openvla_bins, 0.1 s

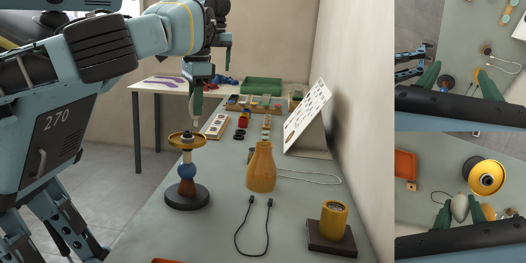R -5 -59 825, -2 94 33, -26 -32 91, 33. L 66 -234 1176, -1 94 33, 98 7 -16, 74. Base. Camera 529, 2 -94 -33

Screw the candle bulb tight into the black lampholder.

125 124 142 128 105 120 64 128 128 128 128 128 128 172 128 128 128
